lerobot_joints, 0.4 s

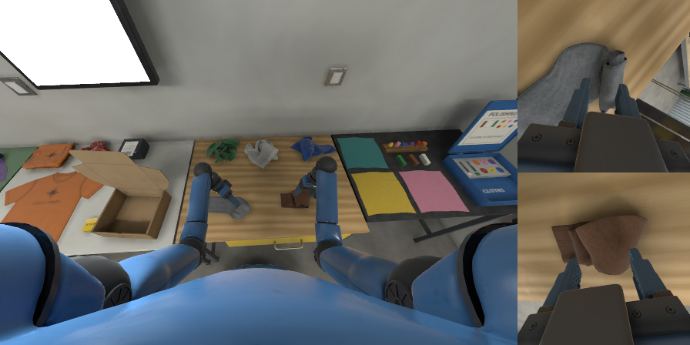R joints 6 11 96 10 -109 -7, 495 -224 881, -1 17 -98, 6 -98 -17, 68. L joints 3 12 85 33 -111 -39, 456 120 862, -25 -52 -82, -63 -56 54, 36. Torso joints 728. Base. Head 0 56. Camera 101 0 1642, 56 0 -83, 0 -100 0
{"right_j1.pos": 6.4, "right_j2.pos": 11.0, "right_j3.pos": 96.1, "right_j4.pos": 10.3, "right_j5.pos": -108.6, "right_j6.pos": -6.9, "right_grip.pos": 73, "left_j1.pos": 2.6, "left_j2.pos": 12.0, "left_j3.pos": 84.7, "left_j4.pos": 32.9, "left_j5.pos": -111.5, "left_j6.pos": -39.0, "left_grip.pos": 39, "t1.pos": 727.9, "forward.pos": 0.0, "left.pos": 0.0, "turn_left.pos": 0.0, "pan.pos": 0.0, "tilt.pos": 56.0}

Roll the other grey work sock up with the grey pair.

{"right_j1.pos": 6.4, "right_j2.pos": 11.0, "right_j3.pos": 96.1, "right_j4.pos": 10.3, "right_j5.pos": -108.6, "right_j6.pos": -6.9, "right_grip.pos": 73, "left_j1.pos": -4.3, "left_j2.pos": 5.8, "left_j3.pos": 100.0, "left_j4.pos": 21.2, "left_j5.pos": -108.8, "left_j6.pos": -36.9, "left_grip.pos": 48, "t1.pos": 727.9, "forward.pos": 0.0, "left.pos": 0.1, "turn_left.pos": 0.0, "pan.pos": 0.1, "tilt.pos": 56.0}
